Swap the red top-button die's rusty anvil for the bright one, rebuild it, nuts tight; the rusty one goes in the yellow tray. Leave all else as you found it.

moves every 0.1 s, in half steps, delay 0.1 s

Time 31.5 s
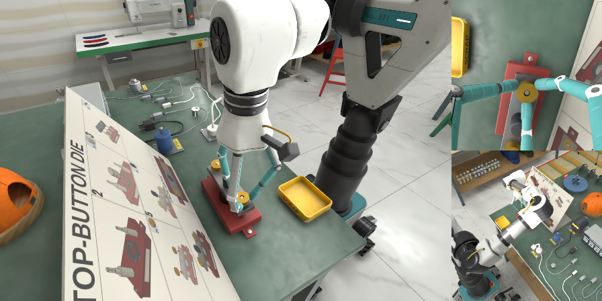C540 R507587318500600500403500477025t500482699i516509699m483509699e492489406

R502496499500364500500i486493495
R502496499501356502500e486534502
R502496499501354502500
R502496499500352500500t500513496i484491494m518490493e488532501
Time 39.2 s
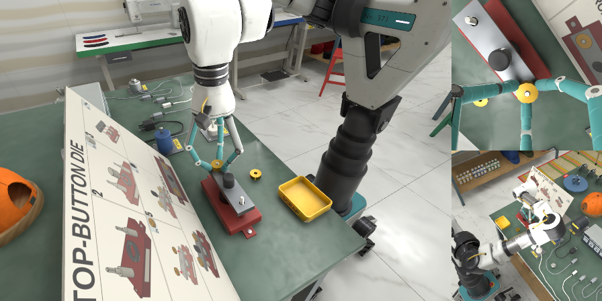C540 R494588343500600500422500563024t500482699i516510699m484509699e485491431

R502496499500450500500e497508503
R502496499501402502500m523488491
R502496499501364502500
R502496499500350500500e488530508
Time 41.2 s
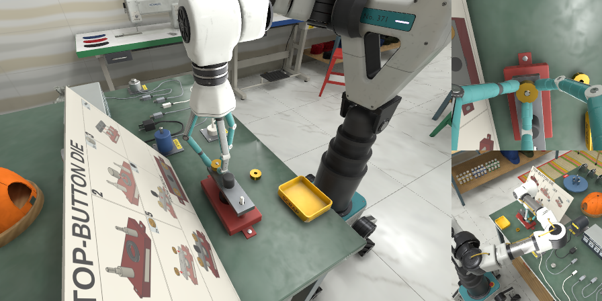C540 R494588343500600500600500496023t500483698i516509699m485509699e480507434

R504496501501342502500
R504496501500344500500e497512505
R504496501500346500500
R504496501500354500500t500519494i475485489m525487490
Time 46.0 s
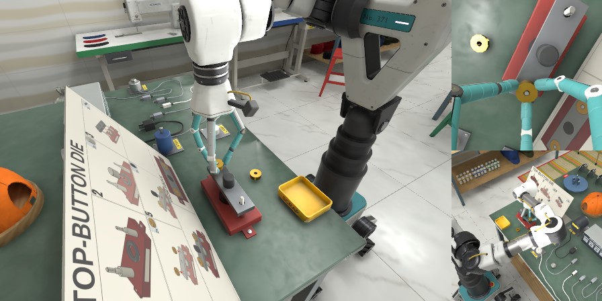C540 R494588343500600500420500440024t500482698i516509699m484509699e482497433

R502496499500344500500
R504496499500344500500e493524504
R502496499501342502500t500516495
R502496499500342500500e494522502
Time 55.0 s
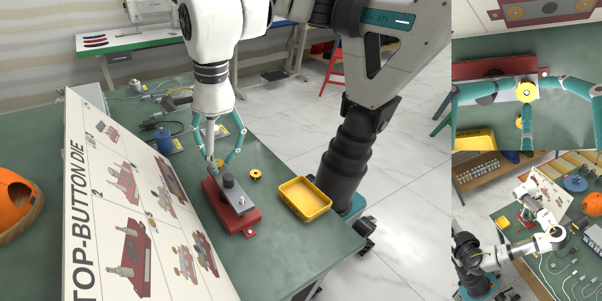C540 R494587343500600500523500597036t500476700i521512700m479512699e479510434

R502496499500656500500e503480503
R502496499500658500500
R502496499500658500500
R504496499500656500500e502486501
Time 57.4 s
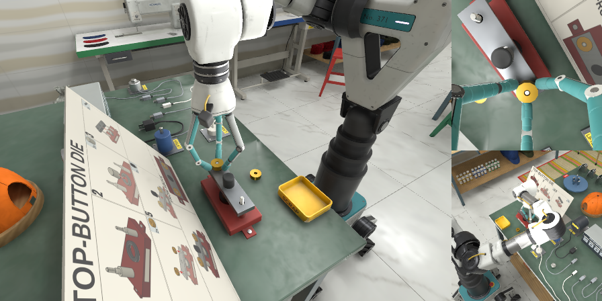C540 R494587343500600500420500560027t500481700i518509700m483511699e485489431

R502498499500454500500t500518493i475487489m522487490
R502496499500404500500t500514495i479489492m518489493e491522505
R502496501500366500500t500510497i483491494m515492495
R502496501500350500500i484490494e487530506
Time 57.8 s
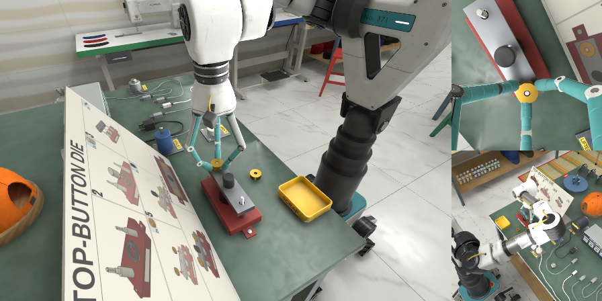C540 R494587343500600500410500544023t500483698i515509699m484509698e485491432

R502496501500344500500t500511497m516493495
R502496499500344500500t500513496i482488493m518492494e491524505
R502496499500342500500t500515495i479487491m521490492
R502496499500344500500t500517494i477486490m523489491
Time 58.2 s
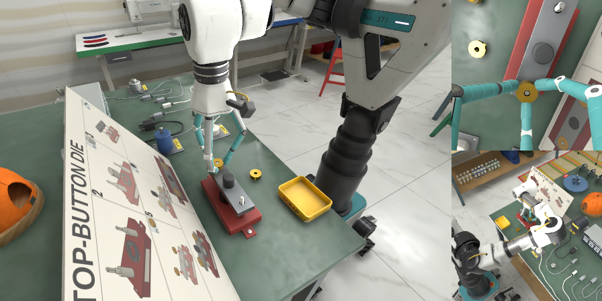C540 R494587343500600500409500460024t500482698i516509699m484509699e483495433

R502496499501342502500e491528505
R502496499498342501500
R502496499500342500500e493524504
R502496499500344500500
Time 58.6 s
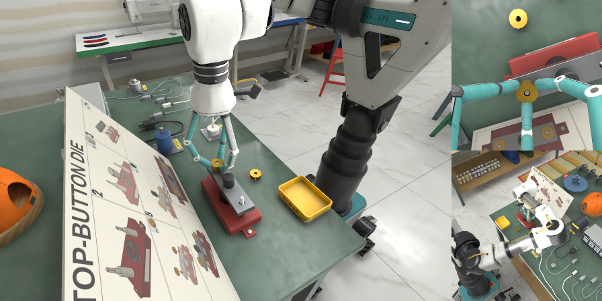C540 R494587344500600500486500401023t500482698i516509699m484509698e481501434

R504496499501344502500e495518504
R504496499501344502500
R504496499500342500500e496516501
R504496499500342500500
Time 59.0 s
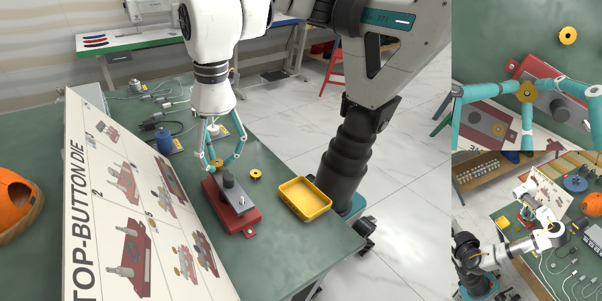C540 R494587344500600500568500427023t500483698i516509699m484510698e481504434

R504496499500342500500
R504496499501342502500e496518501
R504496499501344502500
R504496499501344502500
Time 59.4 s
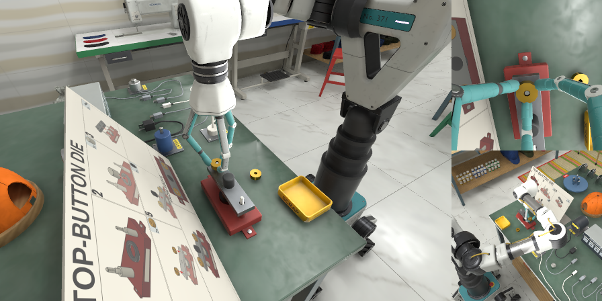C540 R494587343500600500600500497023t500483698i516509699m484509698e480506434

R504496499500344500500e497516503
R504496501500342500500
R504496501500344500500
R504496501500354500500t500512496i482489493m518492493e497516503
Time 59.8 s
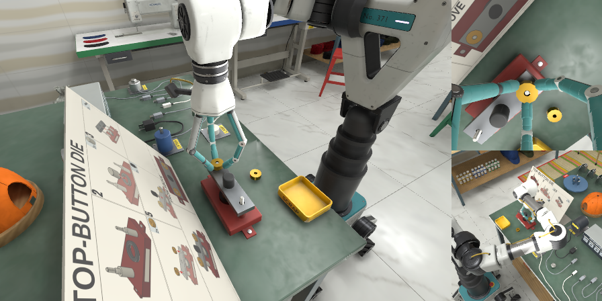C540 R494587343500600500565500576023t500483698i516509699m484509698e480509434

R504496501500394500500t500504499i494496498m506497498
R504496501500440500500t500499500i500501500m499500500
Rt500499500i501501500m499501500
R502496499500492500500t500499500i501501500m498502500
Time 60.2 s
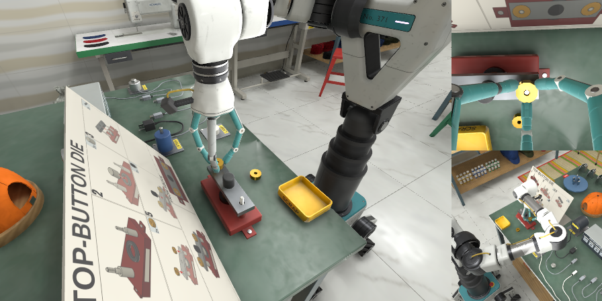C540 R494587343500600500504500600026t500481699i517509699m483509699e479511434

R502498499t500499500i501501500m498502500
R502498499t500498500i502501500
hold
Ri502501500m499500500
R502498499501526502500t500498500m498501500
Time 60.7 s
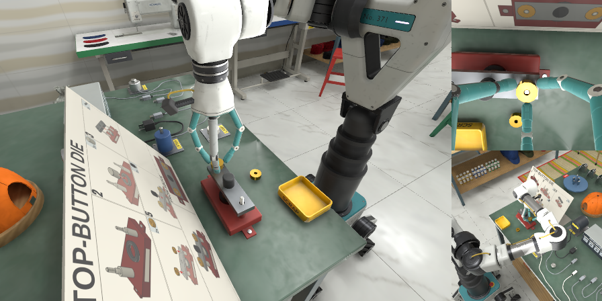C540 R494587343500600500501500600032t500478699i520511699m481511699e479511434

R502498499501570502500t500498501i501501500m498501501
R502498499500614500500e501490504
R504498499500638500500
R504496499500646500500t500499500e502486501
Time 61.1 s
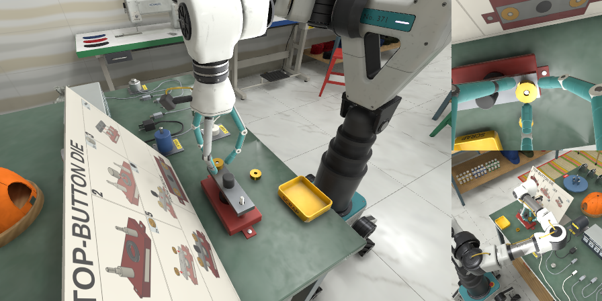C540 R494587343500600500531500595036t500476699i521512699m479513699e479510434

R504498499500648500500
R502498499500648500500e503482503
R502498501500648500500
R502496499500648500500
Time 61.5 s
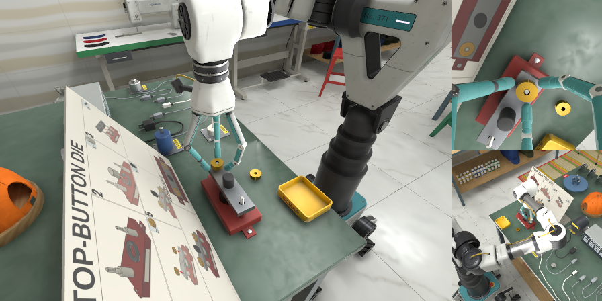C540 R494587343500600500591500541037t500475700i521512699m479513700e480508434

R504498499500648500500e503482503
R502498499500648500500
R502498499500648500500
R504498499500648500500e504484499
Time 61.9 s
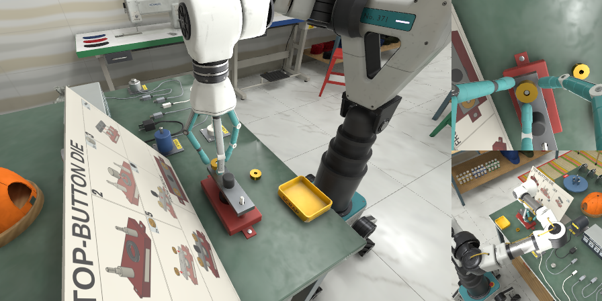C540 R494587343500600500591500458037t500475700i521512699m479513700e480504434

R502498499500650500500
R502496499500650500500
R504498501500650500500e504482501
R502498499500648500500
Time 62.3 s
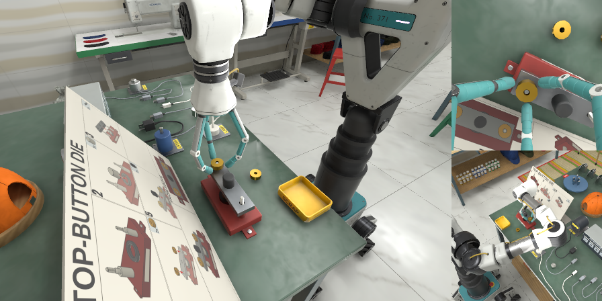C540 R494587343500600500518500402037t500475700i521512699m479513700e481501433

R502496499500648500500e506476500
R502498499500648500500
R504498499499648498500e508476498
R504498499500648500500t500505500i496498500m505497500
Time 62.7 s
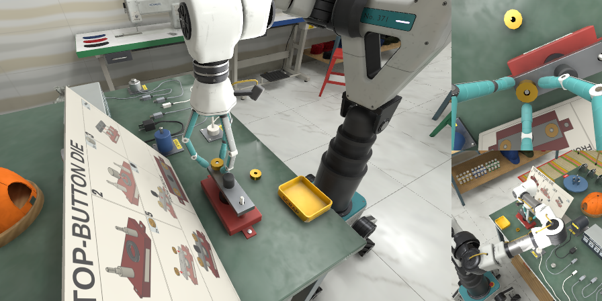C540 R494587343500600500447500415037t500475700i521512699m479513700e482498433

R504498499500648500500
R502496499500622500500t500505500i496498500m505497500
R502498501t500501499m502499499
R502498499500532500500t500507497i490494496m510493496
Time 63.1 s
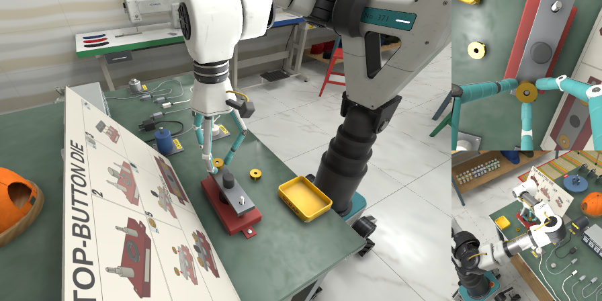C540 R494587343500600500402500481028t500479700i518510700m482511700e483494432

R504498499500512500500t500512496i484491494m516490494e503494503
R504496499500480500500
R504496499498432501500
R502496499498388501500i485491495m516490494e492520509
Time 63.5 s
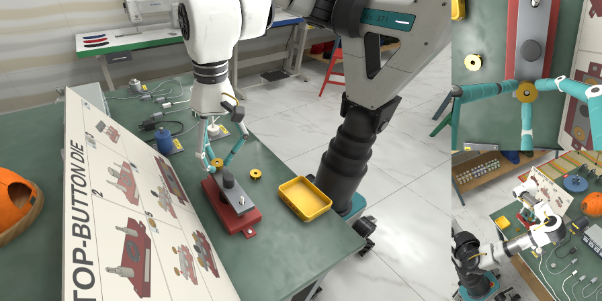C540 R494587343500600500400500494024t500482698i516510699m484510699e484493432

R502496499500364500500t500511497m517491494
R502496499501354502500i485490494
R504496499501352502500t500512497m518491494e491528505
R504496499500352500500t500513496i483489493m519490493
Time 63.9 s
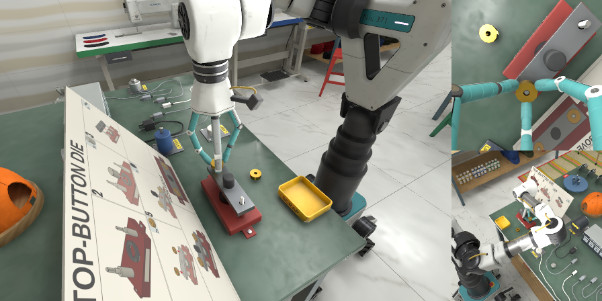C540 R494587343500600500427500432024t500481698i516510699m484509699e482497433

R504496501500352500500t500515495i481488492m521489492e495518504
R504496499500352500500t500516495i480487492m522488491
R502494499500350500500
R502494499501350502500e494522502
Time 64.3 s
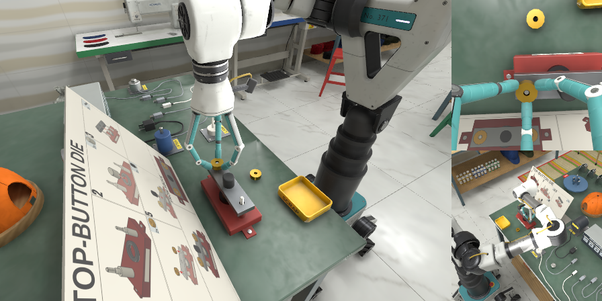C540 R494587343500600500503500400024t500482698i516509699m484509699e481500433

R502494499501352502500
R504494501500352500500e495516506
R504494501500352500500
R502494499500350500500
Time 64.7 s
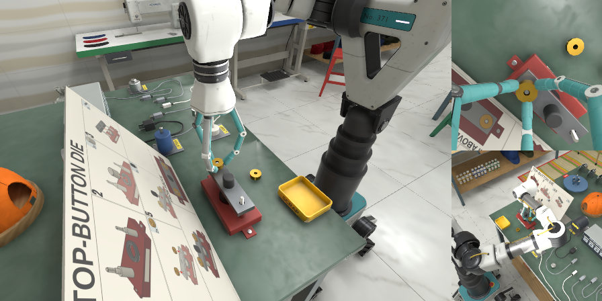C540 R494587343500600500577500436024t500482698i516509699m484509699e481504434

R504494499500350500500e496518501
R502494499501352502500
R504494499499352502500
R504494499498352501500e497516503
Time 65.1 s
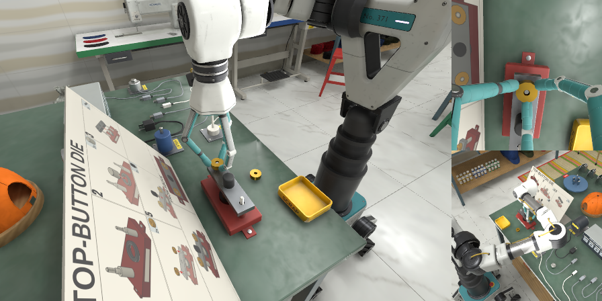C540 R494587343500600500599500516024t500482698i516509699m484509699e480507434

R502494501500350500500
R502494499500350500500e498512501
R502494499501352502500
R504496499500378500500t500515495i479489491
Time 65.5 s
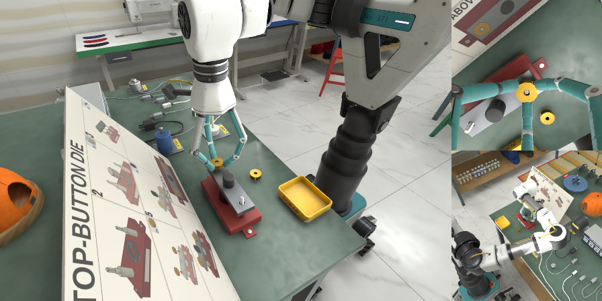C540 R494586343500600500553500585024t500482698i516509699m485510699e479509434

R504498501500422500500
hold
hold
hold
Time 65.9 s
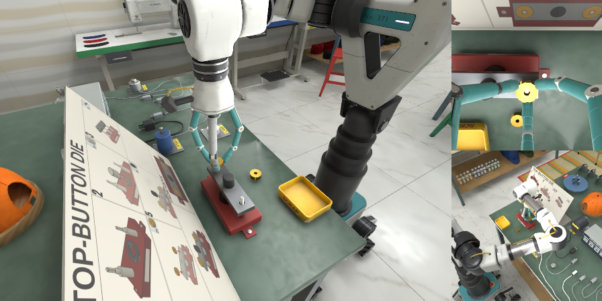C540 R494586343500600500502500600024t500482698i516509699m485510699e479511434

R502498499
R502496499
R502480499500502500500
R501464502500506500500e503480503
R494460516500518500500i478489491m520487492e502476520
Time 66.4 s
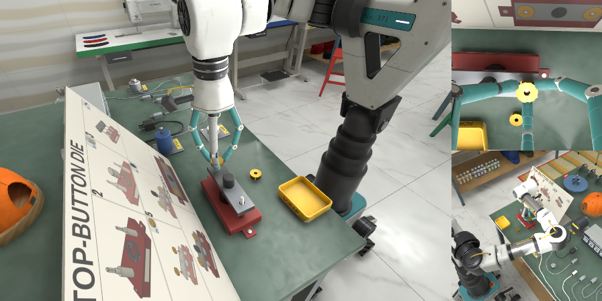C540 R494584344500600500502500600024t500482698i516509699m485510699e479510434

R486470537501530502500
R473504564500540500500
R462536582500542500500
R458568592500544500500
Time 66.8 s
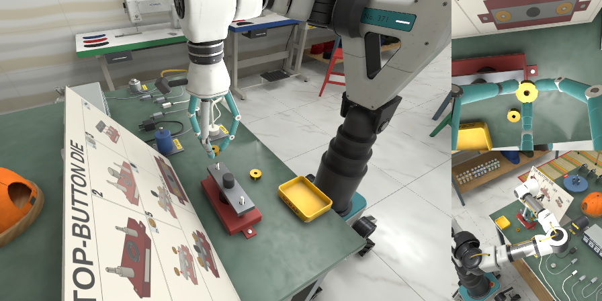C540 R491582350500600500518500598024t500482698i516509699m485510699e479508440

R460584589500544500500e499544594
R471588571502544499500
R479582550502540499500
R491566526502530501500
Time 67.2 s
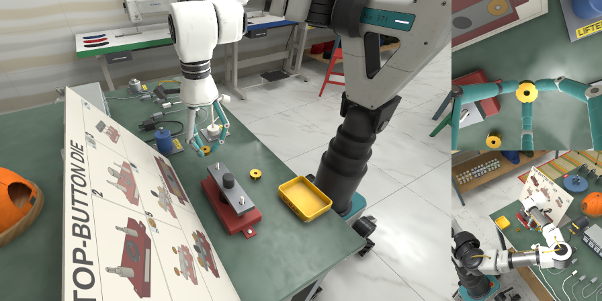C540 R485595364500600500542500591024t500482698i516509699m485510699e479514455

R497548511501520502500t500511497i484491494m516490494
R501528504t500504499i494497498m505497498
R502514499t500499500i501500500m499500500
Rt500499500i501501500m499501500
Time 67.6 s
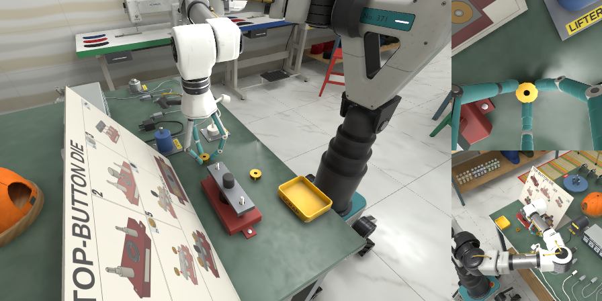C540 R484604367500600500552500585025t500481699i516510699m484510699e479519457

Rt500498500i501501500m499501500
Rt500498500i502501500m498501500
Rt500496500i504502500m495502500
Rt500496500i504502500
hold
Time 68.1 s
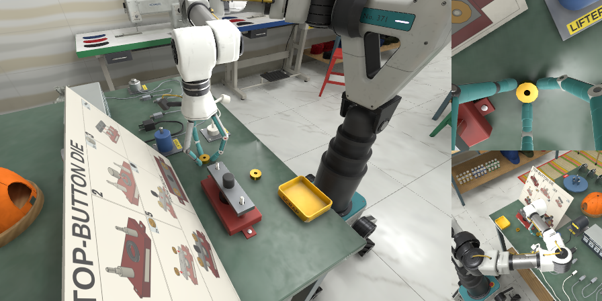C540 R484604367500600500552500585034t500477699i520512699m479512699e479520457

R504488499500506500500t500495501i504502500m496502500
R504470499500516500500t500490501i509505500m492505500
R507442489500524500500t500487500i511506500m489506500
R517416478500530500500t500490500e502456485
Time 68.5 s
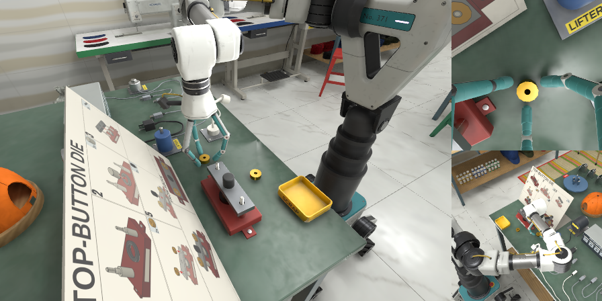C540 R484602366500600500556500583051t500468700i528516699m472516699e479518457

R530406454500530500500
R547414426500532500500i502501500
R561436403500532500500
R569462386500532500500e506472379
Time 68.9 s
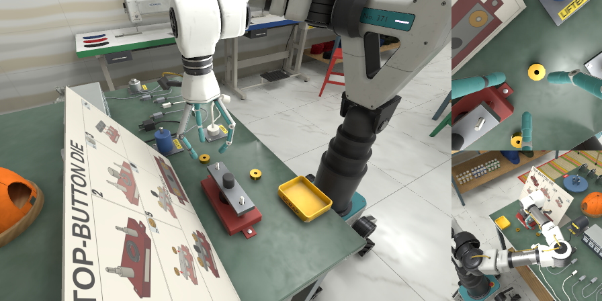C540 R489588358500600500570500571065t500461699i534519699m467519699e479510447

R570484385500532500500e510484378
R564498393500532500500e514492385
R556508413500532500500e513500411
R543516433500530500500e513506430
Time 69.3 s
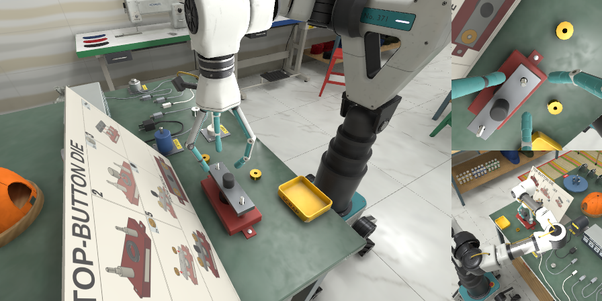C540 R498585342500600500581500559065t500461699i534520699m466519699e480508431

R529524456498524501500e508512456
R517532478e502518479
R506532492
R504522499500502500500
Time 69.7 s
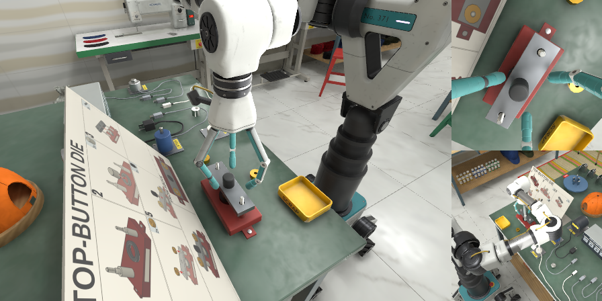C540 R503590332500600500589500546065t500461699i534520699m466519699e481510421

hold
hold
Rt500505500i495498500m505497500
Rt500511500i491495500m509495500
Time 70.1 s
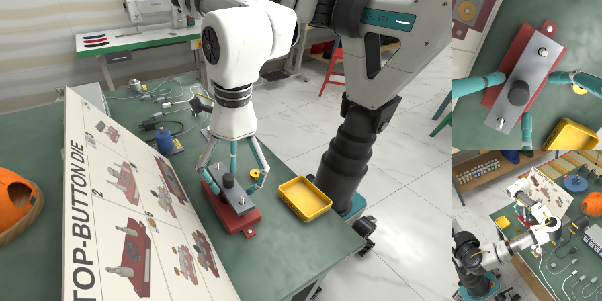C540 R503592332500600500589500546065t500461699i534520699m466519699e481510421

Rt500512500i490494500m510494500
Rt500499500i490494500m509495500
Rt500512496i488492496m513492496
Rt500531490i469481487m532480486
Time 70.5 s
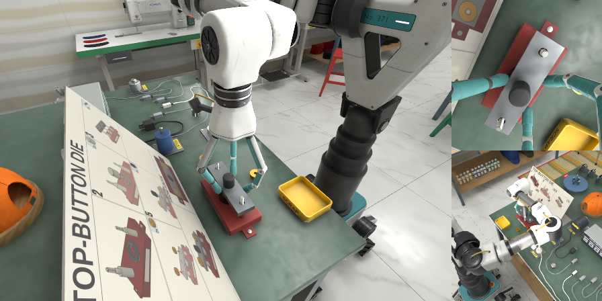C540 R503592332500600500589500546047t500464700i523515700m477515700e481510421

Rt500549481i456472475m545471474
Rt500550480i462470477m537469477
Rt500551479i479469485m520469485
Rt500547482i481468485m518467485
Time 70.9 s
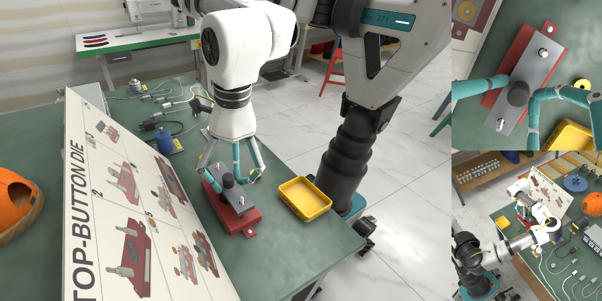C540 R503592332500600500589500546028t500467698i505513693m496513693e481510421

Ri482467486m517466486
Ri483467486m516466486
Rt500548481i485466486m514465486
hold
Rt500547482i470473479m530473479
hold
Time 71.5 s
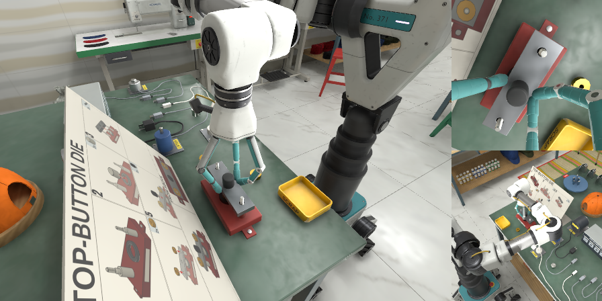C540 R503592332500600500589500546027t500466698i505512694m496512694e481510421

R502494499
R502492499
hold
hold
R504482499
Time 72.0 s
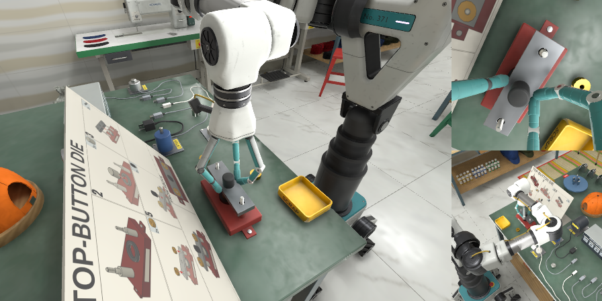C540 R503592332500600500589500546028t500467698i504513694m497513694e481510421

R504470499
R504460499
R504456499
R502454499i470471479m529470479
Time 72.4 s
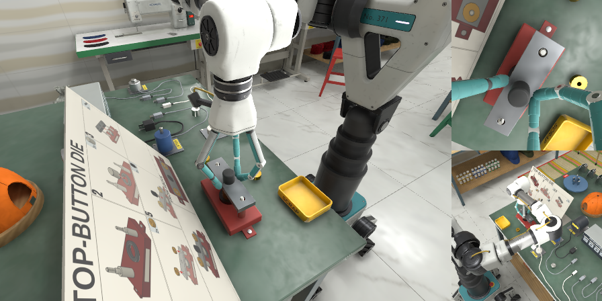C540 R503588332500600500589500546028t500467698i504514694m497514694e482509421

R504452499500502500500
R509456489500516500500
R518460476500534500500e511476480
R533472449500550500500e521476450
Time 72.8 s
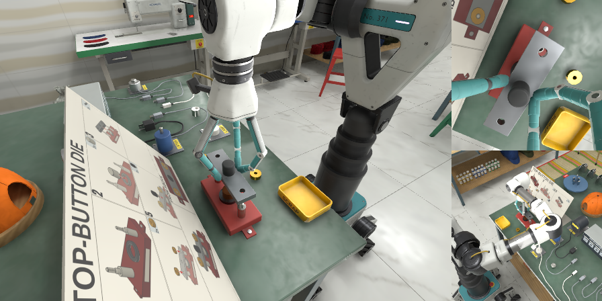C540 R503581331500600500591500542028t500467698i504513694m497513694e482506421

R548480423501560502500e531480422
R564490398501564502500e544484395
R572500385499566502500e552492387
R572520383498566501500e556508386
